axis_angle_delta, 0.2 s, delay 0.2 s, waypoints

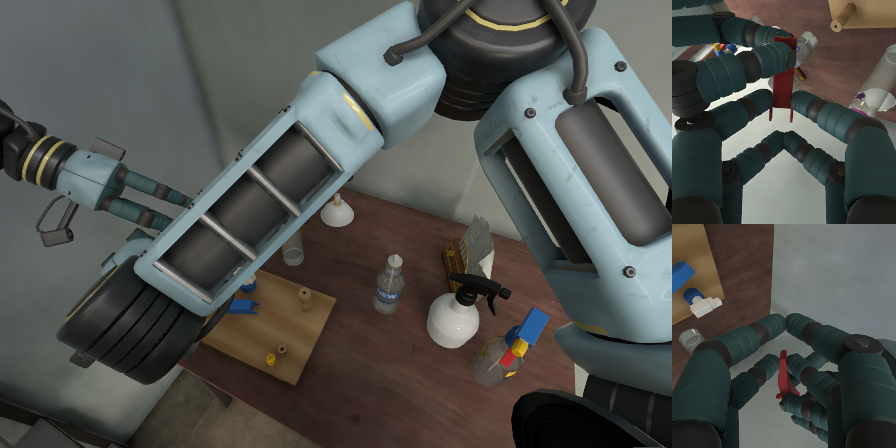R 448 91 295, 78 16 -61, 45 55 71, 0, tips 18 -6 130, 19 8 130, -19 8 131, -19 -11 131. L 492 44 325, -30 -75 -59, 78 16 -60, 10, tips 18 12 130, 19 -15 131, -19 -4 130, -19 5 130. Base. Head -23 47. Camera 128 -30 639, 63 -27 -73, -39 -92 0

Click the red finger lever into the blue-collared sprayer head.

right position: 0.1 0.0 -0.1; rotation: 0.94 0.16 -0.30 0.2; gripper: 2.1; thumb: 0.0 -1.2 0.1; index: 0.0 1.1 0.1; middle: 0.0 1.0 0.0; ring: 0.0 -0.8 0.0
left position: -0.1 0.0 0.1; rotation: -0.57 -0.59 -0.57 0.1; gripper: 0.0; thumb: 0.1 -3.0 -1.9; index: 0.0 4.4 -3.6; middle: 0.0 3.9 -3.6; ring: 0.0 -3.9 -3.6
base: 0.0 0.0 0.0
head: 0.9 0.2
